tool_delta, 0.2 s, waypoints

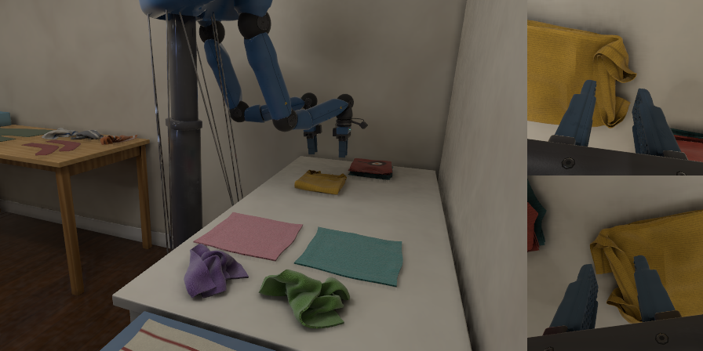R 361 359 1618, 5 100 -2, -36 0 -93, 38. L 234 360 1667, 13 99 -5, 36 0 93, 38. Base. Camera 1287, 1 28 96, 100 -2 0

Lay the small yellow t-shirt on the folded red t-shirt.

R500500500500500500500 L500501499 B500500500
